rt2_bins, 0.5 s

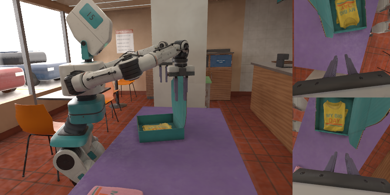R 565 -231 275, -1 0 -100, 100 2 -1, 33. L 560 282 290, -1 -2 -100, -100 -2 1, 30. Base. Camera 321 -1222 529, 6 97 -23, 100 -8 -4

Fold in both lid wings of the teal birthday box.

0 156 134 136 129 128 128 195 155 93 124 130 127 128 195 128 128 128
